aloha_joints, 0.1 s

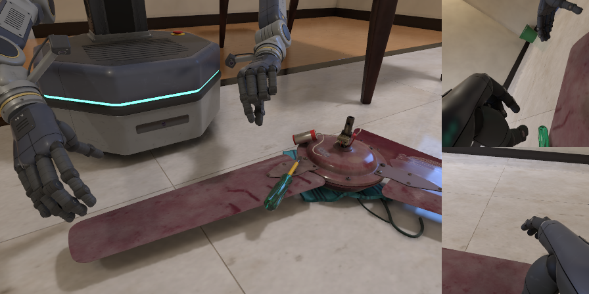R joints -26 -5 38 78 51 -36 -20, 481 -187 152, 21 52 -83, 97 -23 10, 96, tips 15 -28 114, 21 122 114, 4 122 115, -13 123 112, -29 119 90. L joints -105 -42 54 76 4 18 10, 474 116 184, 56 -25 -79, -37 78 -51, 11, tips 15 -29 124, 15 -65 125, 6 -43 75, -10 -40 66, -21 -39 60. Torso joints 46. Camera 880 -194 422, -74 43 -52, 49 87 1
[-1.829, -0.729, 0.945, 1.329, 0.071, 0.313, 0.173, 0.11, 0.015, -0.029, 0.124, 0.015, -0.065, 0.125, 0.006, -0.043, 0.075, -0.010, -0.040, 0.066, -0.021, -0.039, 0.060, -0.452, -0.080, 0.663, 1.355, 0.889, -0.627, -0.342, 1.00, 0.015, -0.028, 0.114, 0.021, 0.122, 0.114, 0.004, 0.122, 0.115, -0.013, 0.123, 0.112, -0.029, 0.119, 0.090, 0.046]

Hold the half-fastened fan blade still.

[-1.859, -0.699, 0.991, 1.295, -0.246, 0.351, 0.331, 0.12, 0.015, -0.028, 0.125, 0.015, -0.065, 0.125, 0.006, -0.043, 0.075, -0.010, -0.040, 0.067, -0.021, -0.039, 0.060, -0.431, -0.033, 0.707, 1.274, 0.981, -0.673, -0.524, 1.00, 0.015, -0.028, 0.114, 0.021, 0.122, 0.114, 0.004, 0.122, 0.115, -0.013, 0.123, 0.111, -0.028, 0.119, 0.090, 0.046]
